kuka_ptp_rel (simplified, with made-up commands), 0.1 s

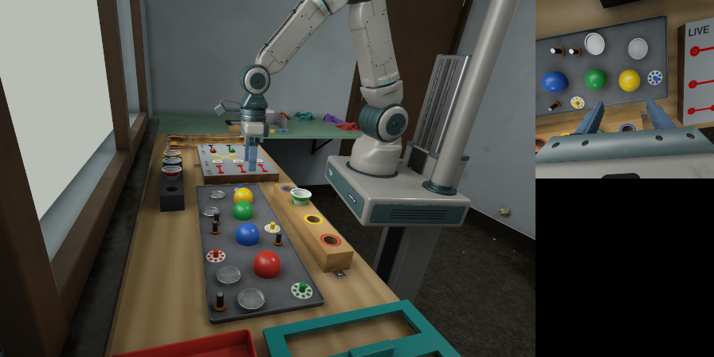R joints -10 20 -2 121 1 39 3, 468 65 137, -1 0 -100, 9 -100 0, 70. Torso joints 497. Camera 525 828 408, -13 -91 -39, -99 11 8

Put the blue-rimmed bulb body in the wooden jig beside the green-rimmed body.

PTP_REL {A1 1.70, A2 2.19, A3 -0.18, A4 -4.02, A5 0.17, A6 1.82, A7 -1.94}
